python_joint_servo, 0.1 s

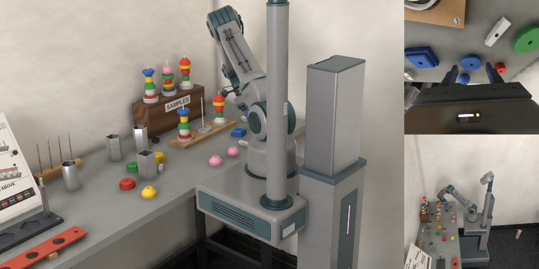R joints 18 48 -26 94 -2 55 -54, 419 -352 27, -41 -13 -90, 30 -95 0, 65. Torso joints 499. Base. Camera -842 1127 789, 67 -63 -39, -70 -71 -5
arm.servo_j([0.313, 0.840, -0.447, 1.644, -0.042, 0.965, -0.943])
arm.gripper.move(0.065)
torso.move(0.499)
base.move(0.000, 0.000, 0.000)

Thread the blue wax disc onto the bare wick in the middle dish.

arm.servo_j([0.314, 0.846, -0.445, 1.644, -0.041, 0.958, -0.942])
arm.gripper.move(0.066)
